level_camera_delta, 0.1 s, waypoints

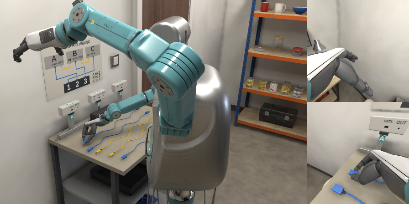R -353 826 1380, -29 81 -51, -87 0 49, 3, tips 16 33 124, 17 58 125, 6 44 65. L -327 211 832, -35 64 68, 89 1 45, 96, tips 15 12 123, 21 -106 124, 4 -106 125. Base. Camera 860, 1 39 92, 100 -2 0

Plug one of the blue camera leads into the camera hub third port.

R520450540500534500497t504520493i503480491m500501498 L500499500500500500500 B500500500
